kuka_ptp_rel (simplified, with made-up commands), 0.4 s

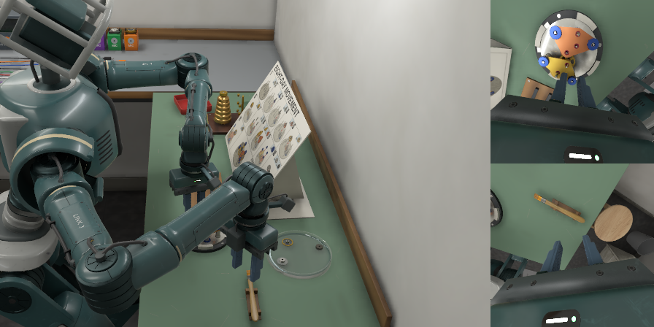R joints 96 75 -85 110 -85 100 1, 400 -369 141, 0 0 -100, 56 -83 0, 40. L joints 92 5 -96 104 90 -84 -158, 331 -63 55, 0 0 -100, -98 -21 0, 21. Torso joints 331. Base. Camera 202 -1179 935, 18 82 -55, 98 -19 5

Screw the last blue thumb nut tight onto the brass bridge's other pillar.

R: PTP_REL {A1 -0.34, A2 0.12, A3 -0.21, A4 0.16, A5 -0.26, A6 -0.49, A7 -0.01}
L: PTP_REL {A1 0.06, A2 0.10, A3 -0.57, A4 -0.06, A5 -0.09, A6 0.64, A7 49.89}
L: GRIP(29.0)
SET_torso({t1 3.3})
